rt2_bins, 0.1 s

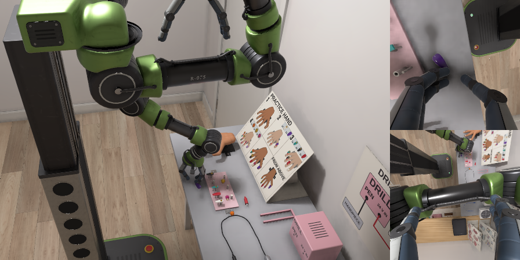R 277 -198 1628, 0 0 -100, 100 0 0, 126, tips 0 -75 146, 12 74 147, -12 74 147. L 359 96 803, -1 0 -100, -94 34 1, 20, tips 0 19 145, 12 -18 147, -12 -18 146. Base. Camera 88 -982 2021, 19 74 -65, 98 -22 3

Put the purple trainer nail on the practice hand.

0 128 128 128 128 128 128 0 128 128 128 128 128 128 128 128 128 128 128 127 128 128 128 214 128 128 128 128 128 128 128 128 128 128 128 128
